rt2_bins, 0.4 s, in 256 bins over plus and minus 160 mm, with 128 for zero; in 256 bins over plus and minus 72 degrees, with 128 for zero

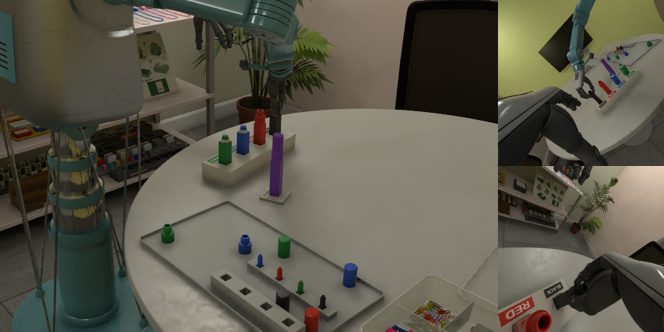R 462 -286 124, -1 0 -100, 82 57 0, 20, tips 15 29 124, 22 64 125, 4 64 125. L 479 -11 234, 1 -26 -97, -4 97 -26, 96, tips 15 12 123, 21 -106 124, 4 -106 125. Base. Camera -721 -1360 747, 64 63 -45, 71 -70 2

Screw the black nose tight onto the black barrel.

0 129 128 128 128 128 73 242 128 128 128 128 128 128 128 128 128 128 128 128 128 128 128 0 128 128 128 128 128 128 128 128 128 128 128 128
